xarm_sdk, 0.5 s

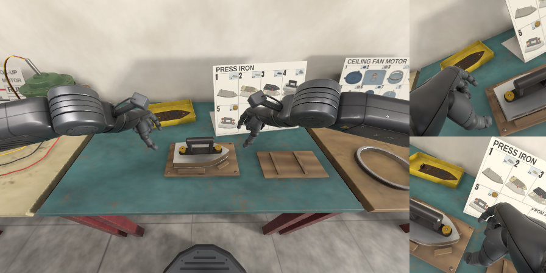R 482 -126 150, -2 29 -96, 100 6 0, 47, tips 15 5 124, 15 89 125, 6 43 74, -10 40 66, -22 40 59. L 472 156 151, 2 -30 -95, -100 -6 -1, 47, tips 15 -5 124, 15 -89 126, 7 -43 74, -10 -41 66, -21 -39 59. Base. Head 0 37. Camera 163 0 481, 68 0 -73, 0 -100 0
right.set_servo_cartesian([482.4, -125.7, 150.0, -179.8, -17.0, 93.6])
right.set_gripper_position(412)
right.move_thumb(14.9, 4.8, 124.3)
right.move_index(14.6, 89.3, 125.0)
right.move_middle(6.3, 43.4, 74.1)
right.move_ring(-9.6, 40.3, 65.9)
right.move_little(-21.8, 39.6, 59.3)
left.set_servo_cartesian([472.0, 155.9, 151.5, -179.6, -17.3, -86.6])
left.set_gripper_position(412)
left.move_thumb(15.1, -4.7, 124.1)
left.move_index(15.4, -89.2, 125.6)
left.move_middle(6.6, -43.1, 74.4)
left.move_ring(-9.8, -40.6, 65.7)
left.move_little(-20.9, -39.4, 59.4)
base.move(0.0, 0.0, 0.0)
head.move(0.0, 37.2)

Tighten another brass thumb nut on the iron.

right.set_servo_cartesian([472.2, -200.5, 189.1, -179.6, -17.0, 93.6])
right.move_thumb(14.9, 4.6, 124.3)
right.move_index(14.6, 89.6, 124.9)
right.move_middle(6.3, 43.3, 74.1)
right.move_ring(-9.6, 40.3, 65.5)
right.move_little(-20.8, 38.6, 60.0)
left.set_servo_cartesian([460.6, 230.8, 189.5, -179.8, -17.1, -86.6])
left.move_thumb(15.1, -4.4, 124.1)
left.move_index(15.4, -89.5, 125.6)
left.move_middle(6.6, -43.1, 73.6)
left.move_ring(-9.9, -40.6, 65.5)
left.move_little(-21.4, -39.4, 58.8)
base.move(0.0, 0.1, 0.0)
